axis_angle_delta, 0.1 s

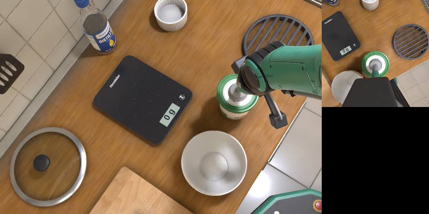R 227 -468 106, 9 -22 -97, -94 -33 -1, 0. Camera 353 -177 965, 6 -32 -95, -98 18 -12

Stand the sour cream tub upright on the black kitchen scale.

position: -0.1 0.3 -0.1
